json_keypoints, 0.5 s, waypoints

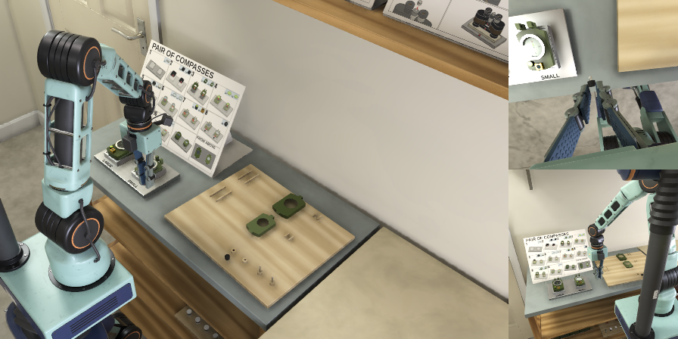R 327 170 109, -3 -2 -100, 16 -99 1, 13. Base. Camera -271 -859 1147, 53 54 -65, 72 -69 2
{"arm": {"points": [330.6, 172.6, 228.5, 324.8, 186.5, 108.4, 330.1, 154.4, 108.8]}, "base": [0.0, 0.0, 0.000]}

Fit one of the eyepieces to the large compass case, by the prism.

{"arm": {"points": [262.7, 359.7, 219.4, 314.8, 375.0, 111.6, 316.3, 348.7, 111.8]}, "base": [-0.1, -0.1, 0.000]}
